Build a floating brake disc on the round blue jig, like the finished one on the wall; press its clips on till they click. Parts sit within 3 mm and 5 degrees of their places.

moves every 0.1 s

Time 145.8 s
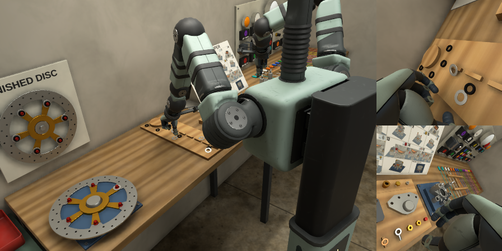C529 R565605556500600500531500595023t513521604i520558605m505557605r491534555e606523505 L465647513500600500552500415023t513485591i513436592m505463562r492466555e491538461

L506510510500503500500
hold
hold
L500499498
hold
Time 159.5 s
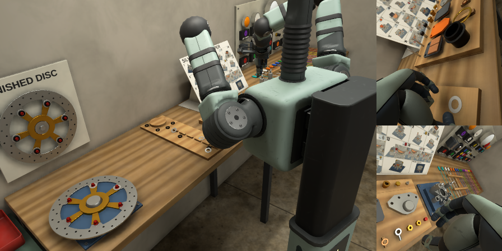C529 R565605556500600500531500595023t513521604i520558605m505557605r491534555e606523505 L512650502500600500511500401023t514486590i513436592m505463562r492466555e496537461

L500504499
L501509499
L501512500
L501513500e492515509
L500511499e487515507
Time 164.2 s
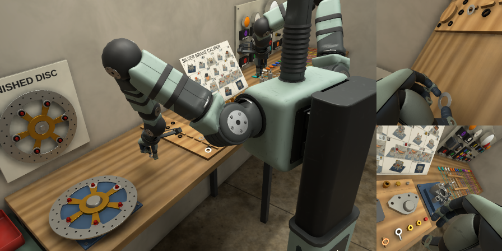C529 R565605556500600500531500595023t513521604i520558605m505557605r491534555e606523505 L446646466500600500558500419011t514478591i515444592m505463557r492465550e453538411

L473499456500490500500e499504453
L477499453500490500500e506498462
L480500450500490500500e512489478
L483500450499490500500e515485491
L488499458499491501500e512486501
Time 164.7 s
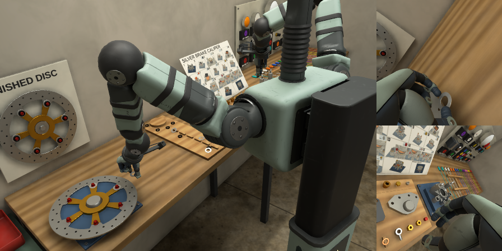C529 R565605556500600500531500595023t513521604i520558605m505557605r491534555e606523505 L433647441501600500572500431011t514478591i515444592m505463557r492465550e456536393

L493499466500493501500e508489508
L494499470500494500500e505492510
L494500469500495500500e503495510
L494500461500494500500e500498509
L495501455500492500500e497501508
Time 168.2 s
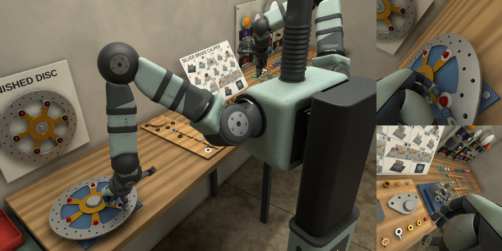C529 R565605556500600500531500595023t513521604i520558605m505557605r491534555e606523505 L427652412500600500583500444013t514479591i515444591m505463557r492465550e453538401

Lt500502500i500498500
Lt500504500i500496500
Lt499507500i499491500m500500502r500500502
Lt499505500i498490500m500500503r500501503
Li498491500m500500504r500501504
L501498500m500500503
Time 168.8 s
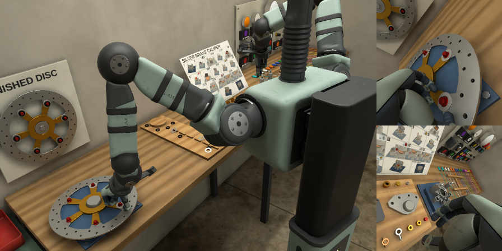C529 R565605556500600500531500595023t513521604i520558605m505557605r491534555e606523505 L427652412500600500583500444025t514486591i513433591m505463560r492466554e453538401

L501490503i499497500m500500502r500500502
L501483509i500502500e509487523
L502485527500501501500i501504500m500500501r500500501e508490541
L504492544500503500500
L505497543499503500500i500502500
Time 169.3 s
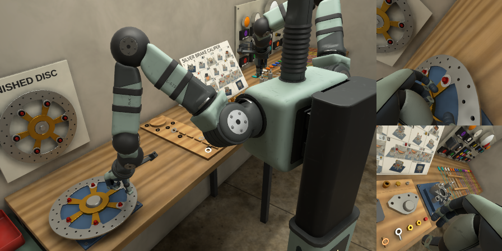C529 R565605556500600500531500595023t513521604i520558605m505557605r491534555e606523505 L428646426500600500581500441024t513486591i514435591m505464562r492466555e458533416

L505499534500502500500
L505499528500502500500
L505499527500502500500
L506499527501502500500e510499520
L507500527500502500500e510499518
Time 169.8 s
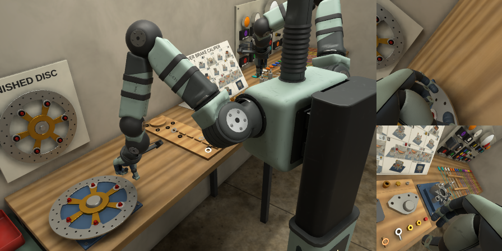C529 R565605556500600500531500595023t513521604i520558605m505557605r491534555e606523505 L431646441500600500579500439023t513486591i513435591m505463562r492466555e464532430

L507499527500502500500e513500523
L508499528500502501500
L513500536500503501500
L519500545500504500500
L523499549500504500500
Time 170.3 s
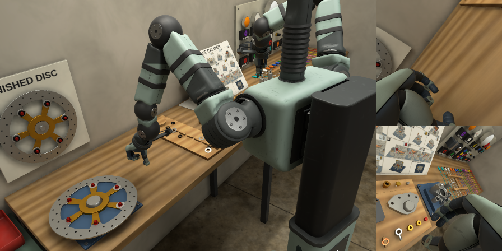C529 R565605556500600500531500595023t513521604i520558605m505557605r491534555e606523505 L439646463500600500575500434023t513486591i513435591m505463562r492466555e476533447

L526499547500504500500
L529500544501504500500e537503524
L531500542501504500500e526499511
L533499540500504500500e517496503
L534499537500504500500e511497501
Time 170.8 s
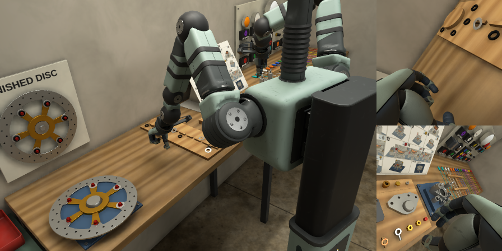C529 R565605556500600500531500595023t513521604i520558605m505557605r491534555e606523505 L457646487500600499570500428023t513486591i513435591m505463562r492466555e494533457

L530499529500503500500e503499500
L525500522500502500500e497500499
L522500518501502500500e498502501
L521500516501503500500e500503503
L523499515e501503504
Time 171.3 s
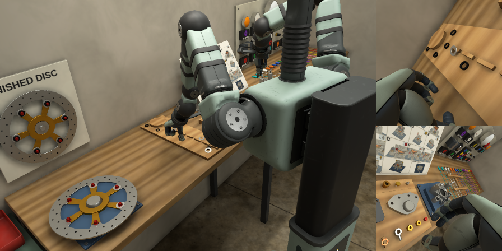C529 R565605556500600500531500595023t513521604i520558605m505557605r491534555e606523505 L471646499500600500567500425023t513486591i513435591m505463562r492466555e495533457

L524499515500502500500e501504504
L525500515500502500500e501505505
L526500516500502500500e501506506
L533502519500503500500e500510509
L540504520500504500500e498515513
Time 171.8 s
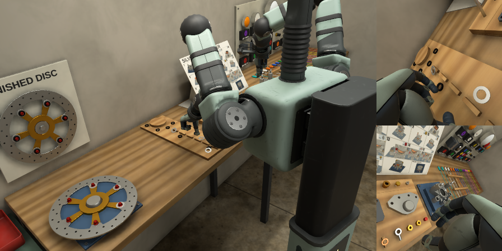C529 R565605556500600500531500595023t513521604i520558605m505557605r491534555e606523505 L488647509500600500563500422023t513486591i513435591m505463562r492466555e496536460

L533508515e496518514
L521510509501501500500e496518513
L509507503e497511507
L502502500
L500500498
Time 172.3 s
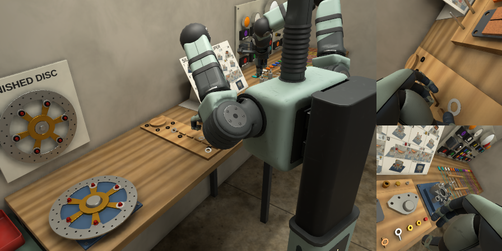C529 R565605556500600500531500595023t513521604i520558605m505557605r491534555e606523505 L496650512500600500562500422023t513486591i513435591m505463562r492466555e496542465

hold
hold
hold
L499500498
L498500498
hold
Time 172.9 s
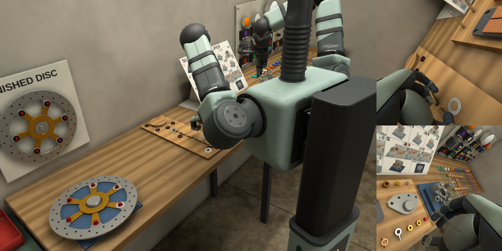C529 R565605556500600500531500595023t513521604i520558605m505557605r491534555e606523505 L495650512500600500562500422023t513486591i513435591m505463562r492466555e496542465

hold
hold
L500504498
L500510498
L500513498e495512507
L500512498e493514507
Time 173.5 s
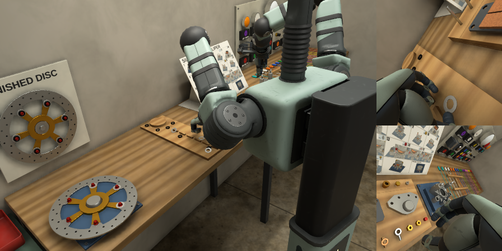C529 R565605556500600500531500595023t513521604i520558605m505557605r491534555e606523505 L496654512500600500562500422023t513486591i513435591m505463562r492466555e495546467

L500511499e490512505
L500509499e492511504
Le495507502
Lt500501500
Lt500498500i500503500m500500499r500500499
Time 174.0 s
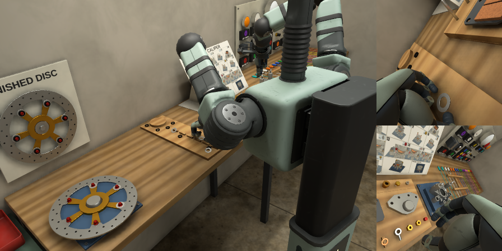C529 R565605556500600500531500595023t513521604i520558605m505557605r491534555e606523505 L495657512500600501562501422024t513486590i513436591m505463562r492466555e492550469

Lt500497500i501504500m500500497r500500497
hold
L501502498t500497500i500504500m500500497
L501501498t500497500m500500497r500500498
L501498498i500503500r500500498
L500493498t500497500i500503500m500500497r500500498
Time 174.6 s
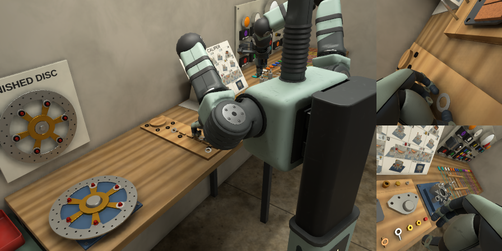C529 R565605556500600500531500595023t513521604i520558605m505557605r491534555e606523505 L495657512500600500562500422018t513482590i514440591m505463557r492466551e492550469

L499484498t501497499i501503499r500500498
L497478496t501497499i501503499m500500498r500499498
L485477488500498500500t501499500i500501501m500500507r500500505
L474480480500496500500t501497501i500503502m500500507
L472488479500496500500t500497501i500503502
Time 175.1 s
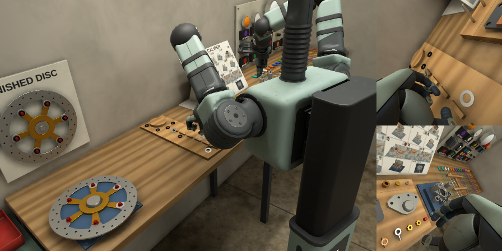C529 R565605556500600500531500595023t513521604i520558605m505557605r491534555e606523505 L489647508500600500564501423013t514479590i515443591m505464560r492466554e487541461

L477496482500496500500t500496500i500504500
L488500490t500497500i500505500
Lt500497500i500505500
Li501505500
Lt500497500i501505500
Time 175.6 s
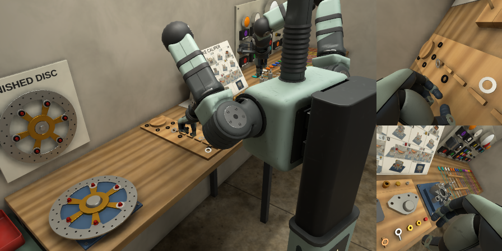C529 R565605556500600500531500595023t513521604i520558605m505557605r491534555e606523505 L483646503500600500567500426005t515474591i515450592m505463562r492466555e483539458

Lt500497500i501505500
Lt500497500i500505500
Lt500497500i500505500
Lt500496500
L503499501t500502500i499493500
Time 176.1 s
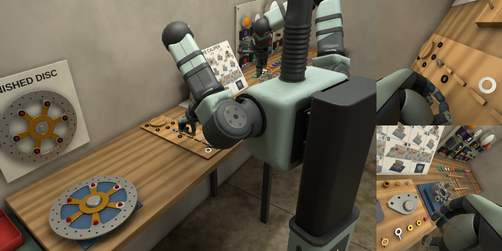C529 R565605556500600500531500595023t513521604i520558605m505557605r491534555e606523505 L483646503500600500567500426000t515470591i516457592m505463562r492466555e483539458

L510499506500502500500t500506500i499488500
L519500513500503500500t499510500i498486500
L526501518500504500500t499511501i498487500
L525504517500504500500t499511500i499489499
L516510511
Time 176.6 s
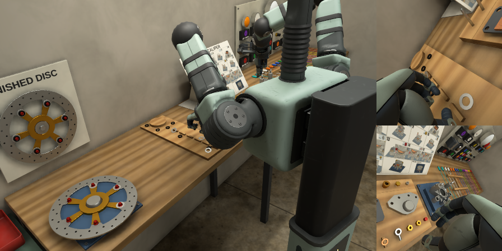C529 R565605556500600500531500595023t513521604i520558605m505557605r491534555e606523505 L493647511500600500563500422018t514482591i514439592m505463562r492466555e491541463

L508511504500501499500
L502506500
hold
hold
hold
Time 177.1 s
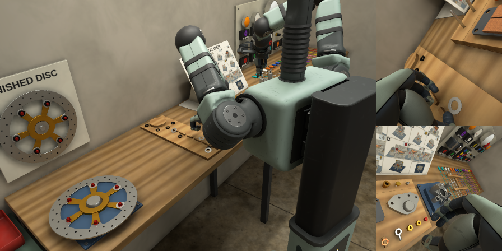C529 R565605556500600500531500595023t513521604i520558605m505557605r491534555e606523505 L495650512500600500562500422023t513486591i514435591m505463562r492466555e492544465

hold
L500505499
L499510499
L499512499
L500512499
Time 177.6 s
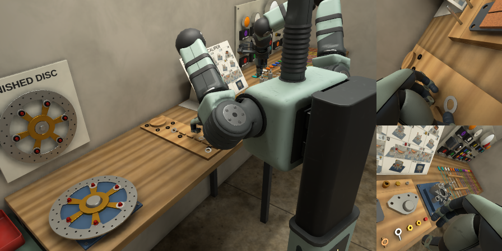C529 R565605556500600500531500595023t513521604i520558605m505557605r491534555e606523505 L495654512500600500562499422023t513486591i514435591m505463562r492466555e492547467

L500511499
L500508499
L500504498
hold
L500502498
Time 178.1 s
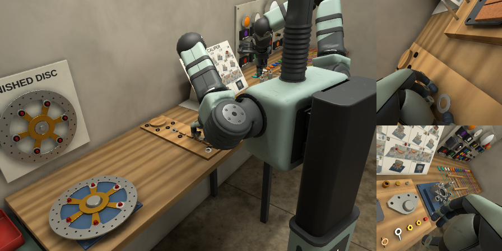C529 R565605556500600500531500595023t513521604i520558605m505557605r491534555e606523505 L495657512500600500562500422023t513486590i514436590m505463562r492466555e492549469

Li499500501
Lt500498500i500501501
Lt500495500i500504501
hold
Li500504501
Li500504501
Li500504501
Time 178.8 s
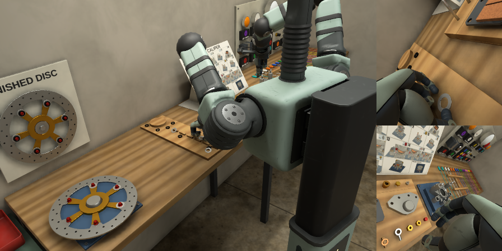C529 R565605556500600500531500595023t513521604i520558605m505557605r491534555e606523505 L495657513500600501562501422017t513481590i514438591m505463562r492466555e492549469

Lt501498500
Lt501498500i501505500
Lt501497500
hold
Lt500498500i500504501
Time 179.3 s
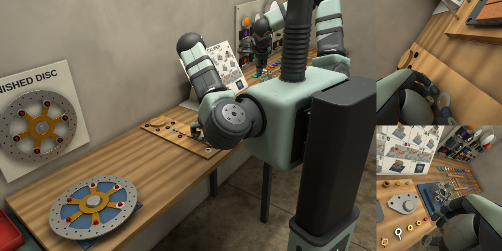C529 R565605556500600500531500595023t513521604i520558605m505557605r491534555e606523505 L495657513500600500562500422013t514478590i514441591m505463562r492466555e492549469

Lt500498500i500504501
Lt500498500i500504501
Lt500498500i500505501
Lt500499500i500503500
Lt500500499i500502499
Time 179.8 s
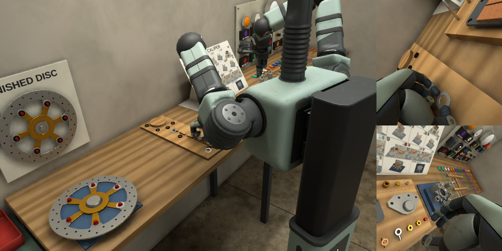C529 R565605556500600500531500595023t513521604i520558605m505557605r491534555e606523505 L495657513500600501562501422011t514476591i514442591m505463562r492466555e492549469

L502502496t500498498i501504498m500500497r500500497
L502499497
L501493497t500497499
L499484498i500503500m500500497r500500498
L497478497r500500498
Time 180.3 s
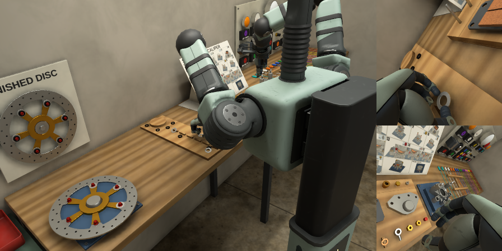C529 R565605556500600500531500595023t513521604i520558605m505557605r491534555e606523505 L495653512500600500562500422011t514477590i514443591m505463558r492466552e492547467

L485477489500498500500i500504499m500500497r500500498
L473480480500496500500
L471488478500495500500m500500498r500499498
L475496480500496500500t500498499i500502499
L478500481500497500500m500499500r500499500
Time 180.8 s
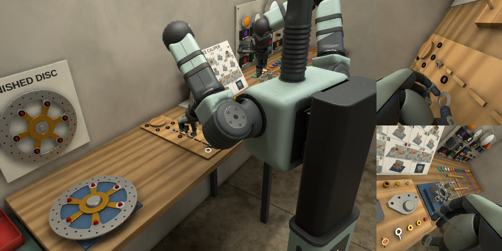C529 R565605556500600500531500595023t513521604i520558605m505557605r491534555e606523505 L482646503500600500567500426011t514477590i514443591m505463555r492465549e484539458

L477500481500497500500m500500501
L470499474500495501500e474499481
L463499465500494501500e469499473
L460499460500493500500e468498467
L461499459500493500500
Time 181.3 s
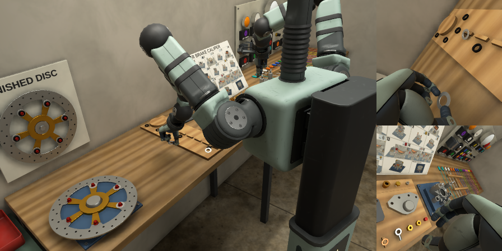C529 R565605556500600500531500595023t513521604i520558605m505557605r491534555e606523505 L463646487500600500575500433011t514477590i514443591m505463556r492465550e469537445

L463499459500493500500
L465500459500493500500
L467499458500493500500
L468499457500494500500
L470499456500494501500
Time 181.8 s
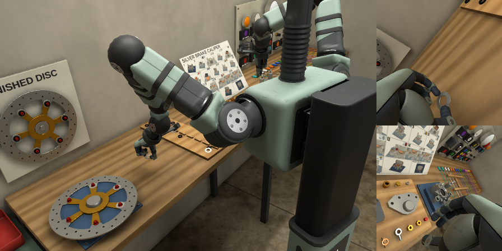C529 R565605556500600500531500595023t513521604i520558605m505557605r491534555e606523505 L442646464500600500582500443011t514477590i514443591m505463556r492465550e454538419

L472499454500493501500
L473499453500493500500
L475500453499493500500e504506445
L477500452499493500500t501497500i501503499e513494466
L479500450499493500500e518482486
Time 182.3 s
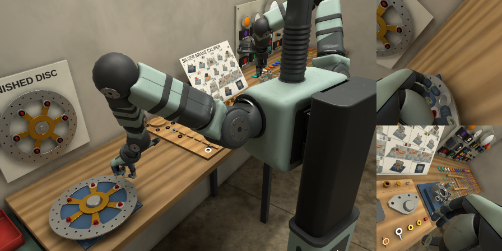C529 R565605556500600500531500595023t513521604i520558605m505557605r491534555e606523505 L427647438501600500589500455011t515477590i514443591m505463556r492465550e454540389

L480499449499493500500t500498500e518478501
L482498450500493501500t500498499i500502499e514483505
L486498458500494501500e508490503
L490499467500496500500m500500501e503495502
L493500471500497500500e501498503
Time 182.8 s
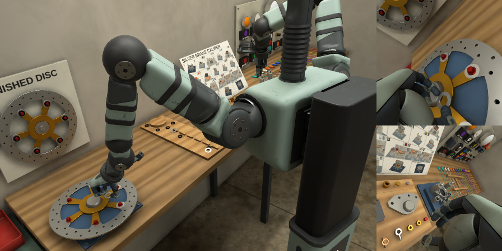C529 R565605556500600500531500595023t513521604i520558605m505557605r491534555e606523505 L418646416500600500593500464011t515477591i514443591m505463557r492465550e460533389

L493500471500496500500e499499506
L492500465500495500500e496501510
L491501459500495500500e492504512
L493503465500496500500e490508510
L496505475500497500500e490509507
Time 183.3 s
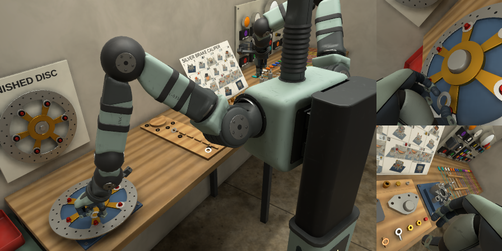C529 R565605556500600500531500595023t513521604i520558605m505557605r491534555e606523505 L413648397500600500596500471011t515477591i514443591m505463557r492465550e458534394

L499504487e493507504
hold
hold
hold
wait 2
L502498501
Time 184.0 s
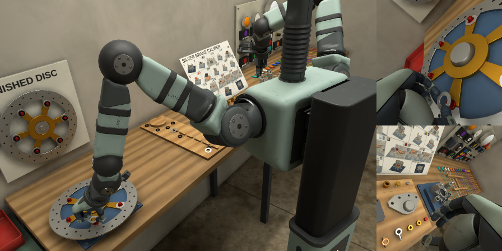C529 R565605556500600500531500595023t513521604i520558605m505557605r491534555e606523505 L413648395500600500596500472011t515477591i514443591m505463557r492465550e456536395

hold
hold
hold
L504501499
L505504498e495504504
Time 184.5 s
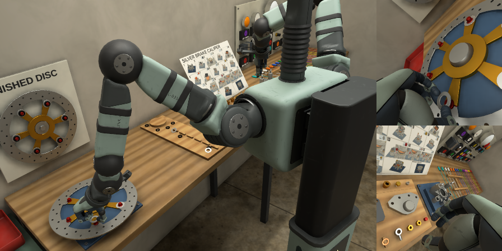C529 R565605556500600500531500595023t513521604i520558605m505557605r491534555e606523505 L414649396500600500596500472011t515477591i514443591m505463557r492465550e456536395

L504505499e493507507
L502505499e493507507
L501505500e493507506
L501505500e494507505
L502503499e496505503
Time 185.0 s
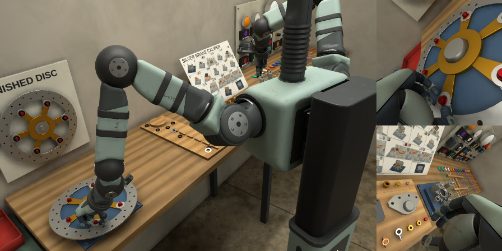C529 R565605556500600500531500595023t513521604i520558605m505557605r491534555e606523505 L414652395500600500596499472011t515477591i514443591m505463557r492465550e453539398

Le498502502
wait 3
L501499500t500499500i500501500
Lt500501500i500499500
hold
Lt500502500i500498500
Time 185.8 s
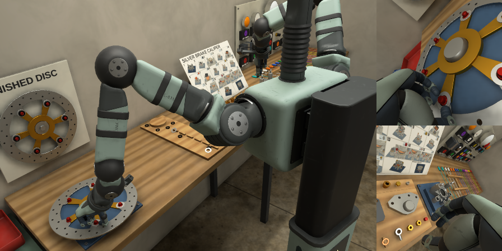C529 R565605556500600500531500595023t513521604i520558605m505557605r491534555e606523505 L414652395500600500596499472012t515477590i514442591m505463557r492465550e452539398

hold
Lt500504500i500496500
Lt499507500i499494500m500500502r500501502
Li499493500m500500503r500501503
Li499496500m500500504r500501504
L501497500i500499500
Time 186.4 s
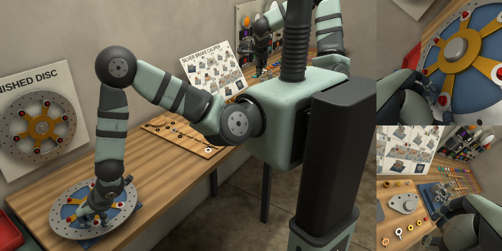C529 R565605556500600500531500595023t513521604i520558605m505557605r491534555e606523505 L414652395500600500596500472023t514485590i513435591m505463560r492466553e452539398

L502490500m500500502r500500502e503495511
L503482503r500500502e506491520
L507480515502503500500m500500501e509488519
L511483529504507500500e510488514
L514490539506509499500
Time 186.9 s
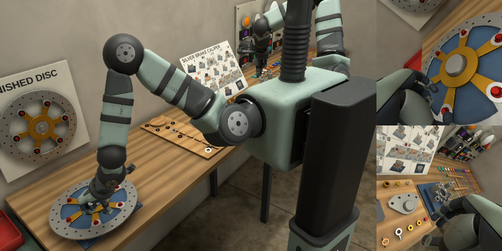C529 R565605556500600500531500595023t513521604i520558605m505557605r491534555e606523505 L416644402500600503594500467023t514485590i514435591m505463562r492466556e456534406

L516497544506510498500
L516500546506511499500
L516500547506510499500
L517499546506510499500
L517499546506510499500
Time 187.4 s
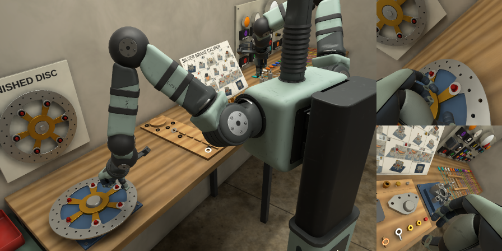C529 R565605556500600500531500595023t513521604i520558605m505557605r491534555e606523505 L425644425504599512587502451023t514485590i514435591m505463562r492466556e458532412

L517499546506510499500
L517500546506510498500
L516500547506510498500
L516500547506510499500
L516499546506510499500
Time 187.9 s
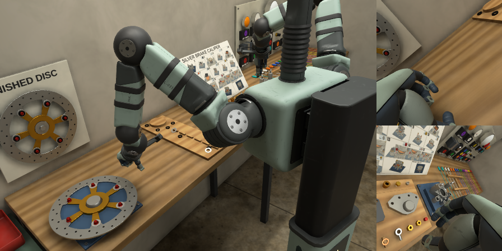C529 R565605556500600500531500595023t513521604i520558605m505557605r491534555e606523505 L435644452511597521576506435023t514485590i514435591m505463562r492466556e458534421

L516499546506511499500e498507514
L516500546506510499500e497508514
L516500546507510499500e497510518
L516500546507510499500
L516500546506510499500
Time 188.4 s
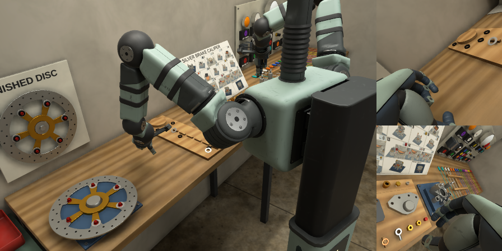C529 R565605556500600500531500595023t513521604i520558605m505557605r491534555e606523505 L445644481519593530561513422023t514485590i514435591m505463562r492466556e458538431

L516499547506510499500
L516499547506510499500
L516500546506510499500
L515500546506510499500
L515500546506510499500
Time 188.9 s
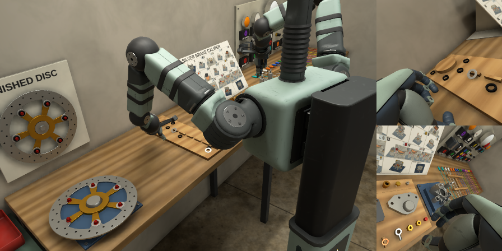C529 R565605556500600500531500595023t513521604i520558605m505557605r491534555e606523505 L455644507527589536545521413023t514485590i514435591m505463562r492466556e460545443

L515501545506510498500
L515504542506509499500
L513508536505508499500
L508511523504506499500
L504513511
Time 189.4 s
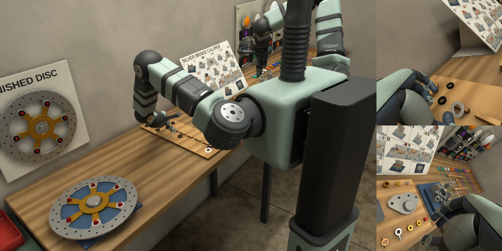C529 R565605556500600500531500595023t513521604i520558605m505557605r491534555e606523505 L462647528536585538531528409023t514485590i514435591m505463562r492466556e461557453

L502509503501501500500
L501502500
hold
hold
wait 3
L500499498
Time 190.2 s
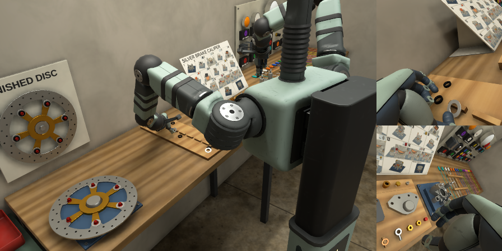C529 R565605556500600500531500595023t513521604i520558605m505557605r491534555e606523505 L463650529536585539530529409023t514485590i514435591m505463562r492466556e460560454

hold
hold
hold
L501504500499501501500
L503509500498502502500
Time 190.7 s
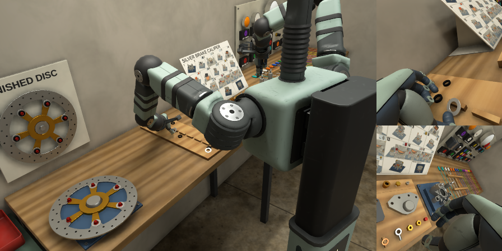C529 R565605556500600500531500595023t513521604i520558605m505557605r491534555e606523505 L463650529536585538530528409023t514485590i514435591m505463562r492466556e461560455

L504510501498502502500
L505510503
L504509503
L503507502
L502504500
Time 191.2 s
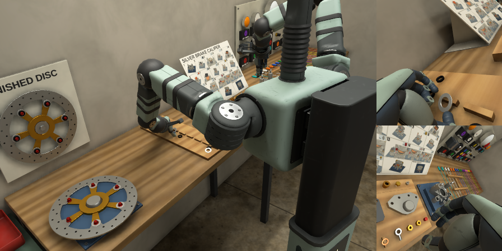C529 R565605556500600500531500595023t513521604i520558605m505557605r491534555e606522505 L464655531535586536527527408023t514485590i514435591m505463562r492466556e461564457

hold
hold
L500499498499498500500
L498495496499495499500
L498493496497491496500t499501501
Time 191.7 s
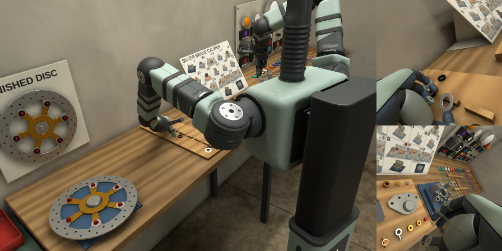C529 R565606557500600500531500595023t513521604i520558605m505557605r491534555e606523505 L464654530535587536533524409023t514485590i514435591m505463562r492466556e462562457

L499494497495487495500
L501496497495485494500
L500497498495485494500
L499498499494485494500
L500498499494485494500
